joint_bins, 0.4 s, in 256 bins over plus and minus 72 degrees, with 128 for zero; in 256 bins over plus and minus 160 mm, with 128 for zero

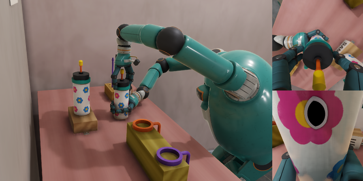R joints 91 42 -84 97 123 17 44, 562 141 50, 43 90 -9, 90 -43 -1, 9, tips 0 -13 142, 12 13 141, -12 12 143. L joints 138 52 -99 83 -62 86 117, 546 101 168, 2 2 -100, 47 88 2, 73, tips 0 47 146, 12 -43 147, -12 -44 147. Torso joints 408. Base. Camera 360 1142 527, 11 -93 -34, -99 -13 5

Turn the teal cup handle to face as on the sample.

128 128 128 128 128 128 128 0 128 128 128 128 129 128 128 128 128 128 128 128 128 128 128 130 113 128 119 127 128 134 127 128 135 127 128 128 128 128
